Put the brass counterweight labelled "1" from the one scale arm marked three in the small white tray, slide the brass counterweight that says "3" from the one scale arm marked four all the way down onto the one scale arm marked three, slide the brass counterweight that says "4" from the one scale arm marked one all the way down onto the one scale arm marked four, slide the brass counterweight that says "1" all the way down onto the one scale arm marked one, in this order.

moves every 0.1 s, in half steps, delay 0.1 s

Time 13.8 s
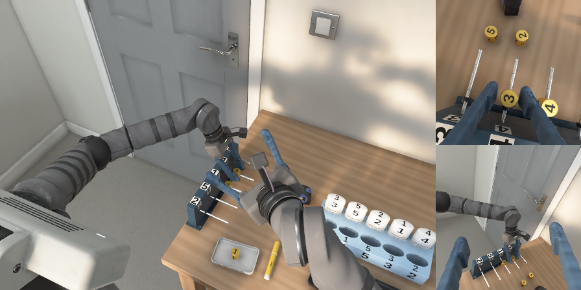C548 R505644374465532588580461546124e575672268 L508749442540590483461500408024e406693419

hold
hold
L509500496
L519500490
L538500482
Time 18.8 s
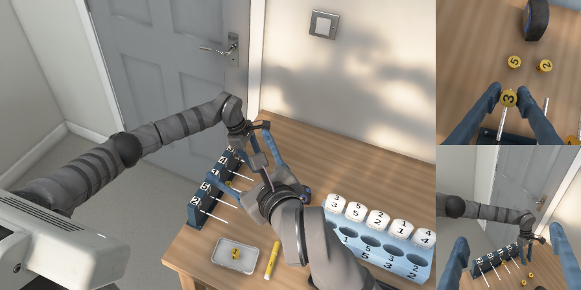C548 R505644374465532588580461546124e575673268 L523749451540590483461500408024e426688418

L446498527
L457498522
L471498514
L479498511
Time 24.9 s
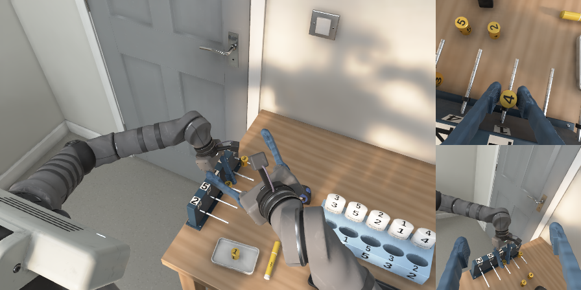C548 R505644374465532588580461546124e575672268 L501749429539591484462500408024e395695418

L507498497
L518498490
L537498480
L556500472
L566500466
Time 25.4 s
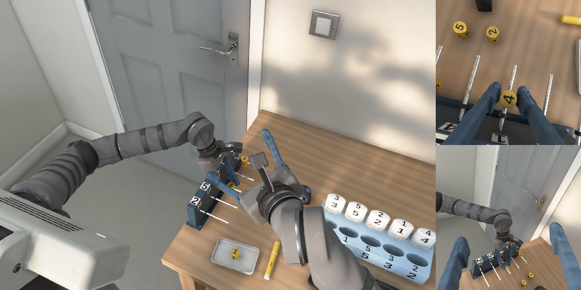C548 R505644374465532588580461546124e575672268 L504749427539591484462500408024e397696418

L571498463
L566500466
L561498470
L554498475
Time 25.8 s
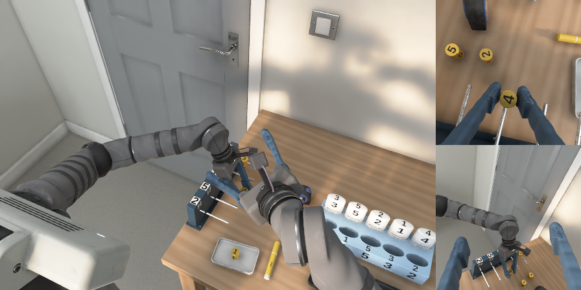C548 R505644374465532588580461546124e575672268 L515749422539591483462500408024e406697417

L552500484
L551498507
L547500534502500499500
L543500556e553488497
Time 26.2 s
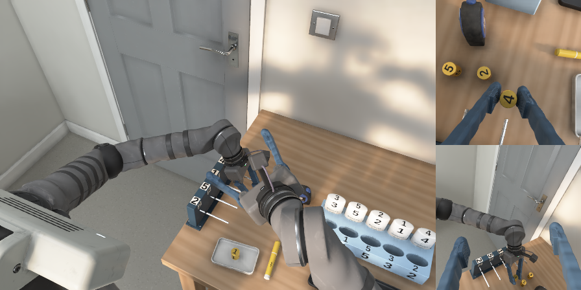C548 R505644374465532588580461546124e575672268 L524749421539591483462500408024e417696416

L536500565
L520500557502500499500
L502498547
L488500533
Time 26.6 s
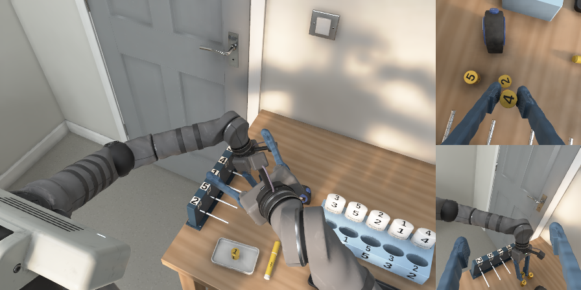C548 R505644374465532588580461546124e575672268 L528749430539591484461500408024e423694415

L482500523
L486500513
hold
L496498502
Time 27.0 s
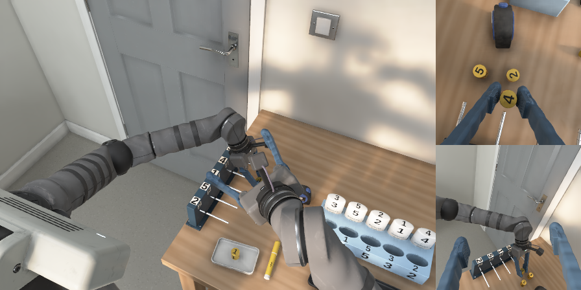C548 R505644374465532588580461546124e575672268 L526749433539591484461501408024e421694416

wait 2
L498498501
L496498502
L493498503
L492498506
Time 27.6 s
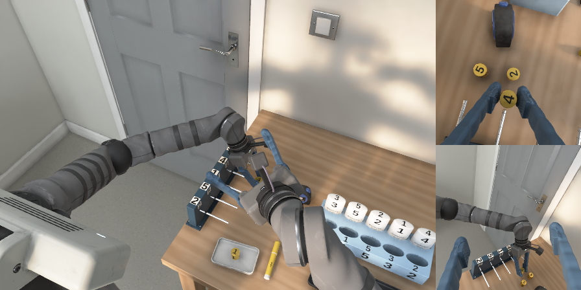C548 R505644374465532588580461546124e575672268 L525749433539591484461501408024e420694416

L490500507
L490500507
L489500505
L489498505
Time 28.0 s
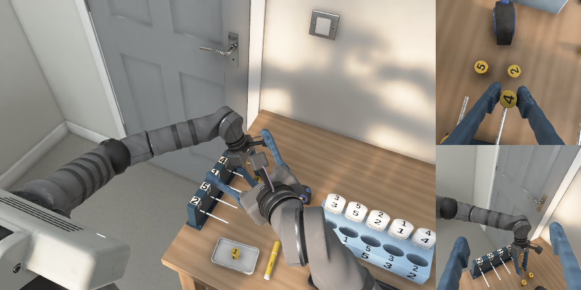C548 R505644374465532588580461546124e575672268 L524749434539590484461501408024e419694417

L491498504
hold
hold
hold
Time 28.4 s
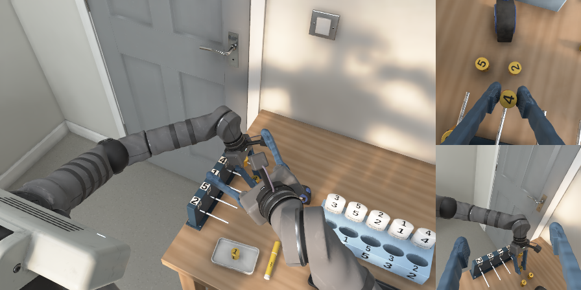C548 R505644374465532588580461546124e575672268 L523749434539591484461501408024e418693417

hold
L493500503
L482500510
L466500517
L452500525
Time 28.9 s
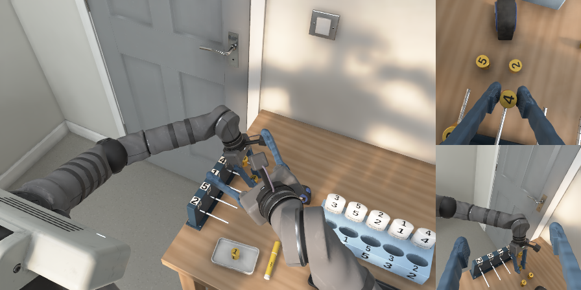C548 R505644374465532588580461546124e575672268 L521749435539591484462501408024e417693417

L441500529
L437500531
L446500527
L459500522
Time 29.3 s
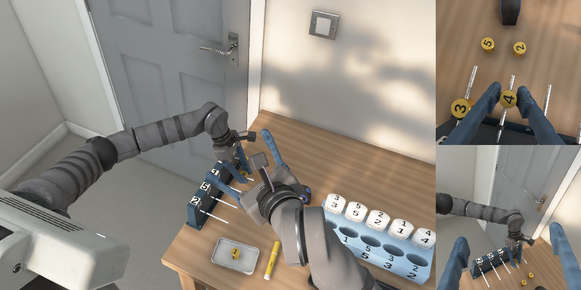C548 R505644374465532588580461546124e575673268 L511749440540591484462501408024e408693419

L471498514
L479500511
hold
L493500503500500500516e497506497
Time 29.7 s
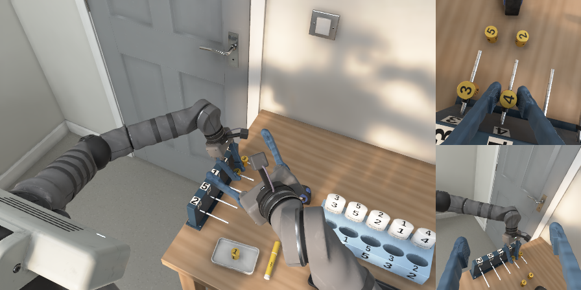C548 R505644374465532588580461546124e575673268 L508749442539591484461501408024e405692419

hold
hold
hold
L502500499
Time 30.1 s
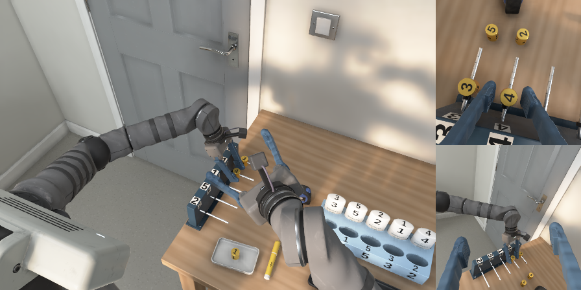C548 R505644374465532588580461546124e575672268 L507749443539591484462501408040e405693419

hold
hold
hold
hold
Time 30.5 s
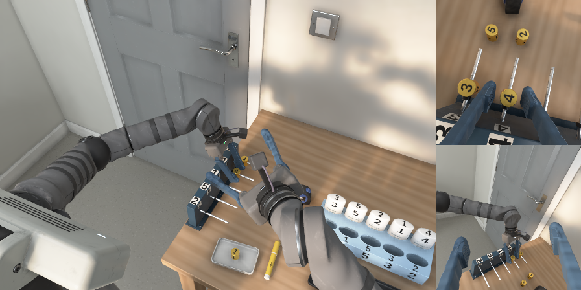C548 R505644374465532588580461546124e575672268 L507749443539591484461501408040e405693419

L500490500
L500476500
L500452500
L499432494
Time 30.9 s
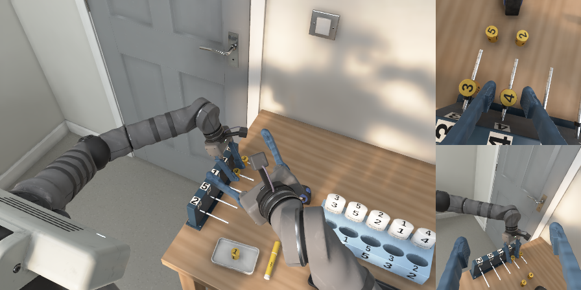C548 R505644374465532588580461546124e575672268 L507746443540591484462501408040e405692420

L499432461
L498444425
L497466390
L498482373
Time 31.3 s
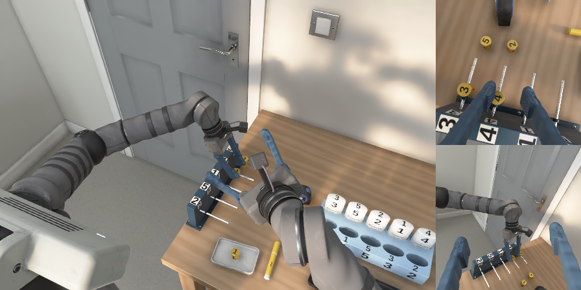C548 R505644374465532588580461546124e575673268 L507736434540591485462501408040e402689421

L497494364e481528486
L497498360
L496500358
L496500358498502501500
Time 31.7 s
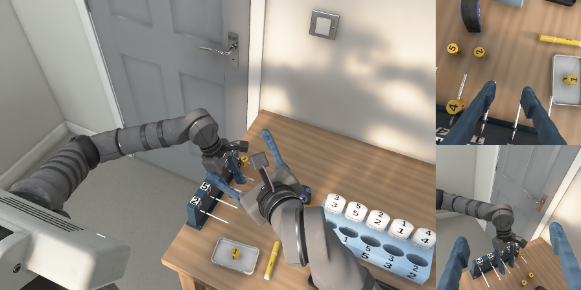C548 R505644374465532588580461546124e575673268 L506735412539591485462501408040e399693419

L498500357
L499500359498502501497
L498510362
L497522369e524542475
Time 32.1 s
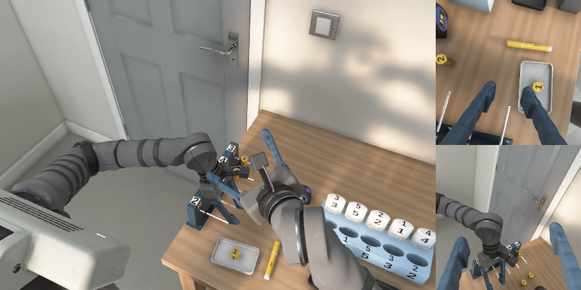C548 R505644374465532588580461546124e575673268 L506736390539591484461501408040e401697417

L498544397
L497560432
L499562461
L499550483
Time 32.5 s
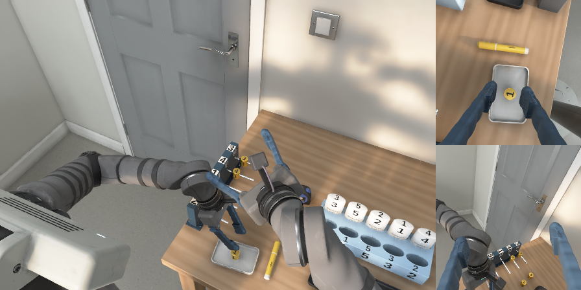C548 R505644374465532588580461546124e575672268 L505744377539591484461500408037e403704412

L499530494
L499516498
hold
hold
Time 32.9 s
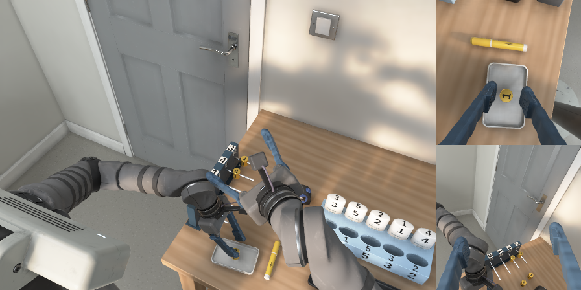C548 R505644374465532588580461546124e575672268 L505747376539591484461500408037e402706411

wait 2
L500508500
L500516500
L500534500
L500548500
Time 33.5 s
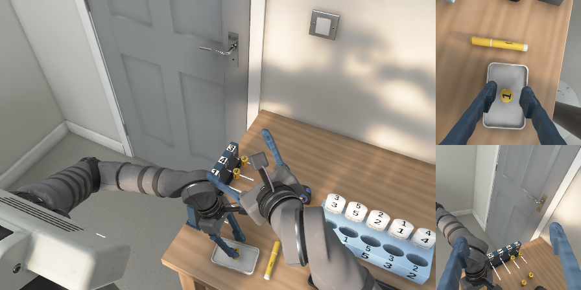C548 R505644374465532588580461546124e575672268 L505749376539591484461500408037e401707410

L500554500
L501550502
L500540500
L500530500
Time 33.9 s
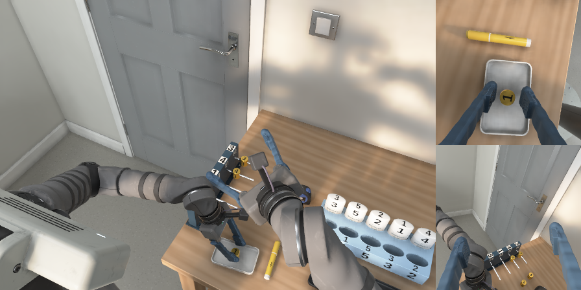C548 R505644374465532588580461546124e575672268 L505756376539591484461500408037e400709409

L500518500
hold
hold
L500502500500500500463
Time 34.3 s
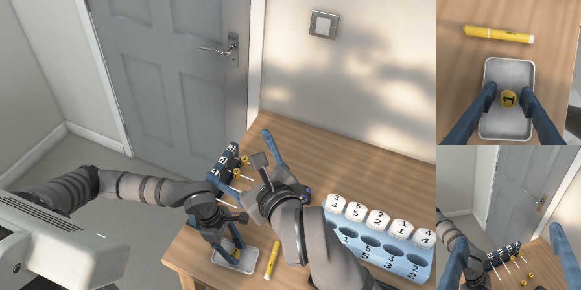C548 R505644374465532588580461546124e575672268 L505760376539591484461500408037e400710407

hold
hold
hold
hold
hold
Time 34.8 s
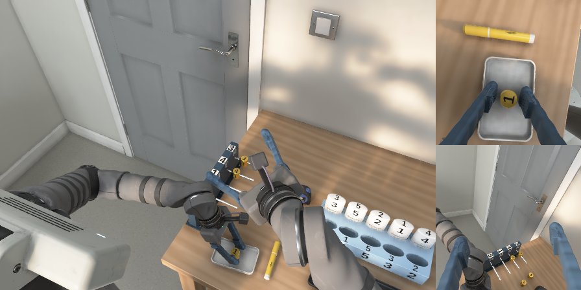C548 R505644374465532588580461546124e575672268 L505760376539591484461500408024e399710407

hold
hold
L500488500
L502474499
L507446506
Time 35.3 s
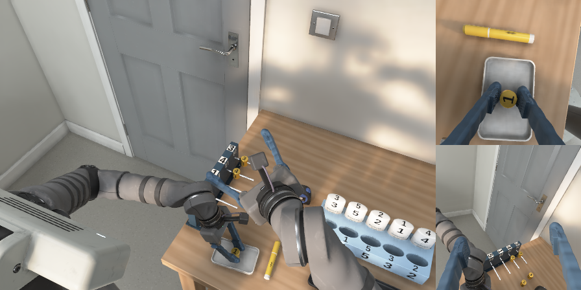C548 R505644374465532588580461546124e575672268 L505759376539591484461500408024e400710408

L514428518e522474521
L529432553
L540452589
L548476619
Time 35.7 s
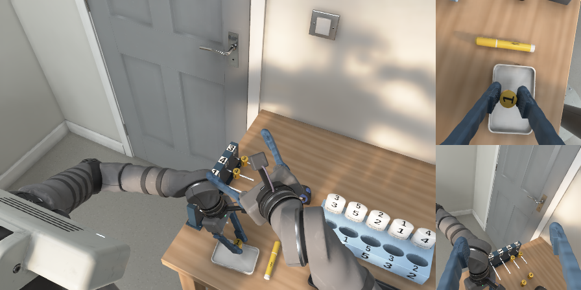C548 R505644374465532588580461546124e575672268 L509749382539591484461500408024e404705411

L550490633
L551498637
L551502635502498499500
L544502618e540482507
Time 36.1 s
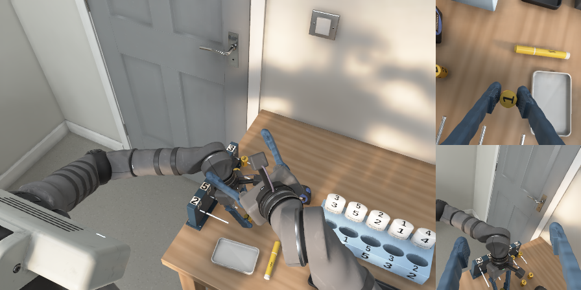C548 R505644374465532588580461546124e575672268 L517748403538591483461499408024e409700415

L533500599
L516500574
L498500553
L487500536
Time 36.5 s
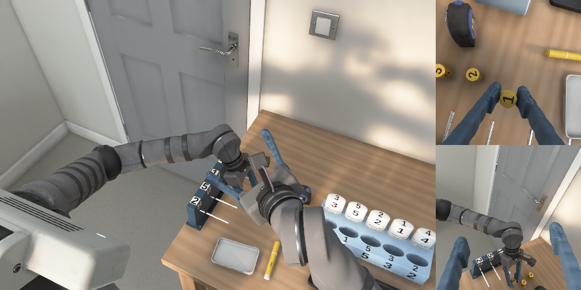C548 R505644374465532588580461546124e575672268 L521748415539591484461500408024e414698415

L480500526
L484500513
hold
hold
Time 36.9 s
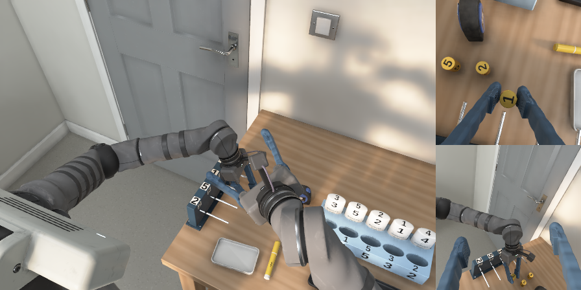C548 R505644374465532588580461546124e575672268 L519749419539591484461500408024e411697416

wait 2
L499498503
L497498503
L493500505
L492500506
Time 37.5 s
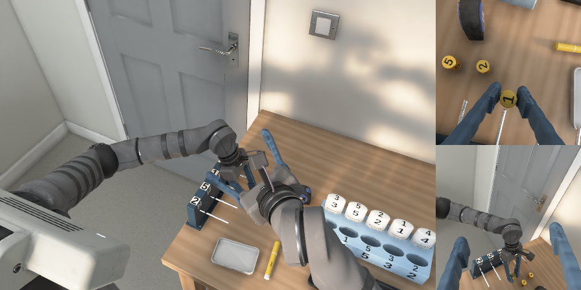C548 R505644374465532588580461546124e575672268 L518748420539591484461501408024e411697416

L489500505
L489500505
L489500505
L489500505
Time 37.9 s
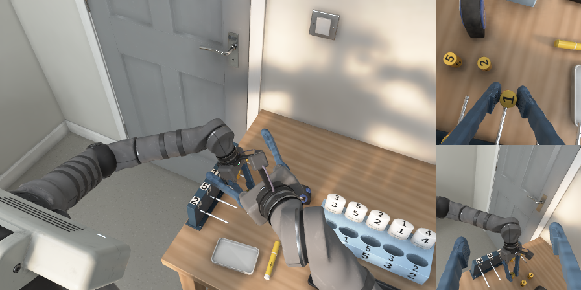C548 R505644374465532588580461546124e575672268 L517748421539591484461501408024e409697416

L491500504
hold
hold
hold
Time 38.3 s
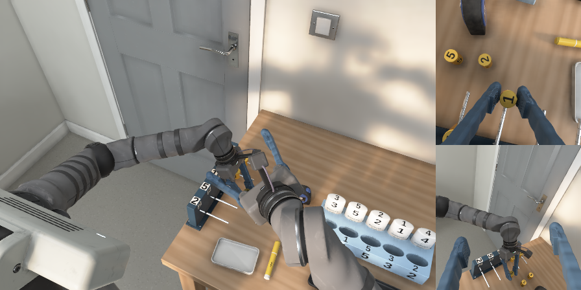C548 R505644374465532588580461546124e575672268 L516748421539591484461501408024e408697417

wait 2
L493500503
L484500509
L466500517
L452500525
L441500529
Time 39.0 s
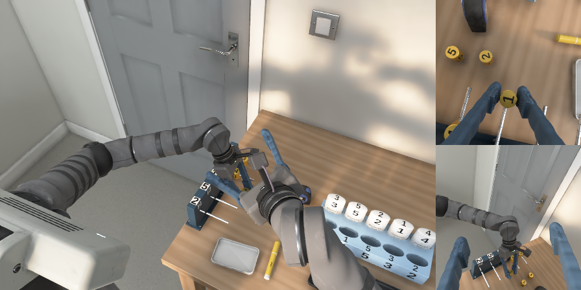C548 R505644374465532588580461546124e575673268 L513748423539591484461501408024e404696417

L438500533
L446500527500500500500
L459500522
L471500514
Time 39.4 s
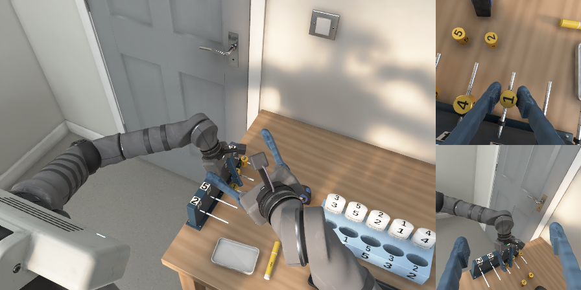C548 R505644374465532588580461546124e575673268 L504748427539591484461501408024e398695418

L481500510
L487500505
L493500503500500500516
hold
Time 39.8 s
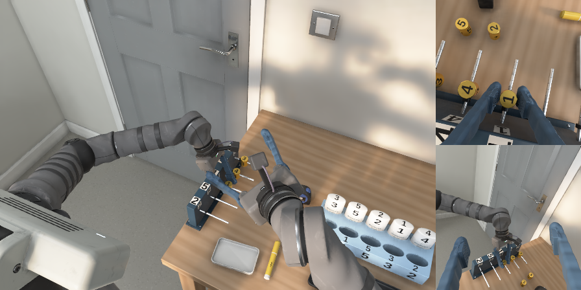C548 R505644374465532588580461546124e575673268 L501748429539591484461501408024e394694418

hold
hold
hold
L500500500
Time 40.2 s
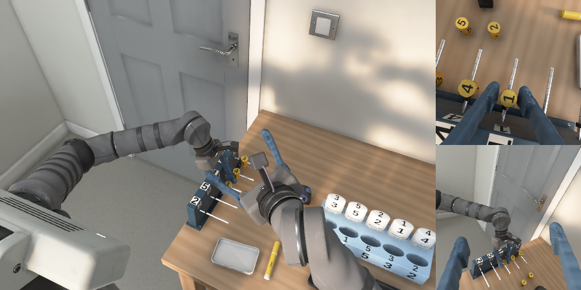C548 R505644374465532588580461546124e575672268 L500748429539591484461501408039e394694418

hold
hold
hold
L500488500
L500474500
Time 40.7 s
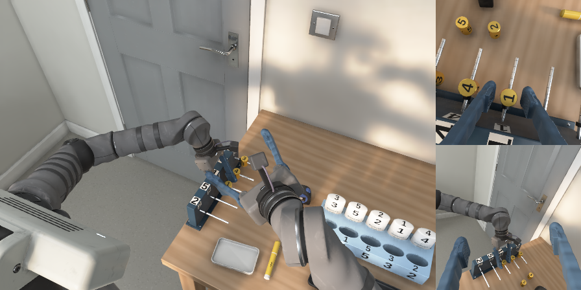C548 R505644374465532588580461546124e575672268 L500748429539591484461501408040e394694418

L500444500
L497416499500500500511e500470515
L489390489
L477376477500500500525
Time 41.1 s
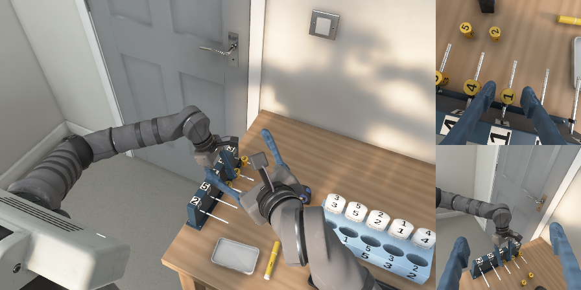C548 R505644374465532588580461546124e575672268 L500740429539591485462501408040e393690420

L464380465
L457396460498500501529
L463422464
L471446473
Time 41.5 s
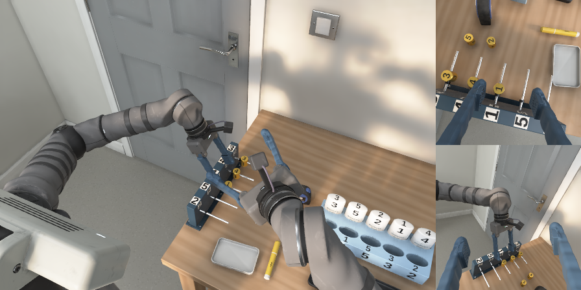C548 R505644374465532588580461546124e575673268 L495721424540591485462501408070e388683423

L484470483
hold
L497494497
hold
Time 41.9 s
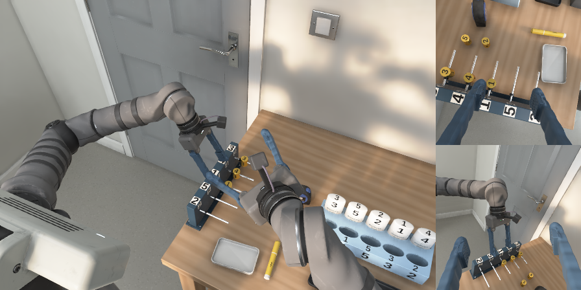C548 R505644374465532588580461546124e575673268 L492716422539591484462501408070e387681423

hold
hold
hold
hold
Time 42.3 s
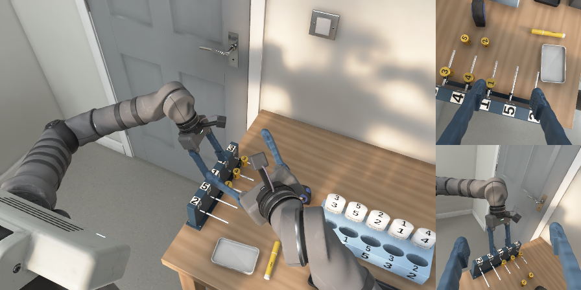C548 R505644374465532588580461546124e575672268 L492716422539591484462500408070e387681423

hold
hold
hold
hold
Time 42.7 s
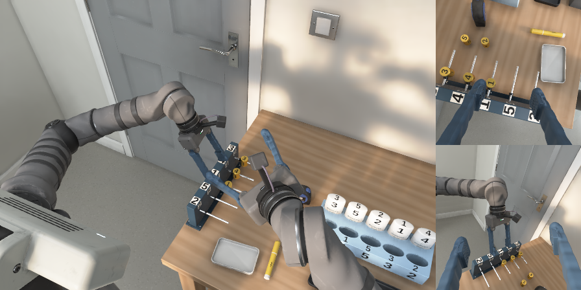C548 R505644374465532588580461546124e575672268 L492716422539591484462500408070e387681423

done
